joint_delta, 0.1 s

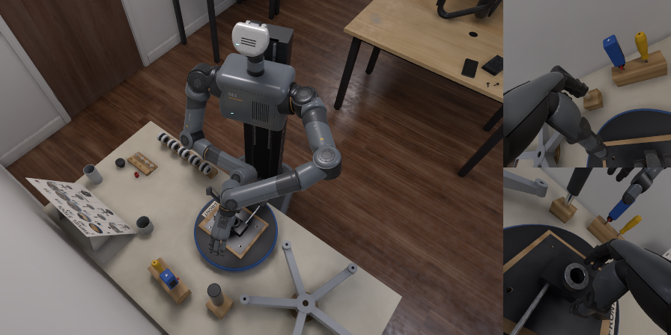R joints 23 13 -62 103 -10 -98 85, 468 33 129, -1 2 -100, 95 -31 -1, 75, tips 17 1 124, 28 92 125, 6 92 125, -17 92 121. L joints 85 51 -84 93 -121 62 -109, 605 47 254, 0 0 -100, -100 0 0, 96, tips 17 13 122, 29 -106 123, 6 -107 125, -18 -107 121. Torso joints 612. Base. Camera 1021 329 1516, -50 -18 -84, -33 94 -1

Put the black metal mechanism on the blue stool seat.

R500500500500500500500499t500499500i500502500m500494499r500500500 B500500500
